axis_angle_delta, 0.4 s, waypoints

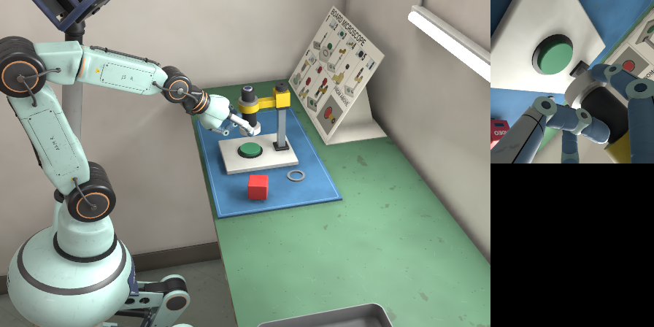R 397 78 102, 67 15 -72, 71 15 69, 48, tips 0 28 103, 33 13 150, -30 12 149. Base. Camera 160 -1113 852, 16 80 -58, 97 -22 -3

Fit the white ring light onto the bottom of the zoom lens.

position: 0.3 -0.6 0.0; rotation: -0.04 0.02 1.00 10.4; gripper: 3.4; thumb: 0.0 0.0 -0.1; index: -1.5 -0.2 -0.3; middle: 1.2 -0.1 -0.3
base: 0.0 0.0 0.0
